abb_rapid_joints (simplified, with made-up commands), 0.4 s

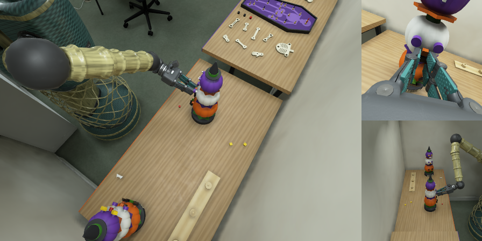R joints 131 26 35 126 34 77 134, 783 -174 205, 89 -29 -35, -31 -95 0, 16. Torso joints 501. Base. Camera 809 -649 947, -7 38 -92, 99 15 -1
MoveAbsJ [131.2,25.5,35.0,125.7,34.2,77.1,134.0], v10, fine, tool0;
g_MoveTo 16.5;
Set_torso [501.0];
Set_base [0.0,0.0,0.0];

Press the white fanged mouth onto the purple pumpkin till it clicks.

MoveAbsJ [132.2,25.0,35.2,129.0,35.4,78.7,133.3], v80, fine, tool0;
